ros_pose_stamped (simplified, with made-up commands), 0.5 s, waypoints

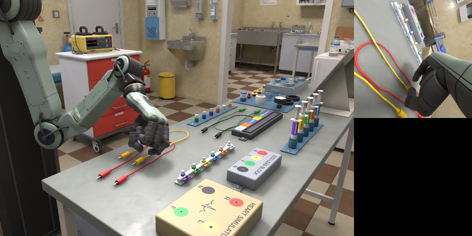R 497 128 23, 13 -47 -87, 98 17 5, 8, tips 22 37 129, 24 76 130, 8 52 90, -14 48 80. Base. Camera 1053 -318 375, -66 68 -33, 72 70 1
pose: {position: {x: 0.4969, y: 0.1276, z: 0.0229}, orientation: {x: 0.627, y: 0.737, z: -0.143, w: 0.208}}
gripper: {position: 0.0084}
thumb: {thumb_x: 0.0225, thumb_y: 0.0368, thumb_z: 0.1290}
index: {index_x: 0.0240, index_y: 0.0763, index_z: 0.1305}
middle: {middle_x: 0.0080, middle_y: 0.0522, middle_z: 0.0900}
ring: {ring_x: -0.0136, ring_y: 0.0482, ring_z: 0.0800}
base: {forward: 0.0000, left: 0.0000, turn_left: 0.000}

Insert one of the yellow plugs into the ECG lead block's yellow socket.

pose: {position: {x: 0.5024, y: 0.1063, z: -0.0018}, orientation: {x: 0.626, y: 0.738, z: -0.144, w: 0.208}}
thumb: {thumb_x: 0.0225, thumb_y: 0.0370, thumb_z: 0.1289}
index: {index_x: 0.0239, index_y: 0.0765, index_z: 0.1305}
ring: {ring_x: -0.0129, ring_y: 0.0482, ring_z: 0.0796}
base: {forward: -0.0001, left: 0.0000, turn_left: 0.000}
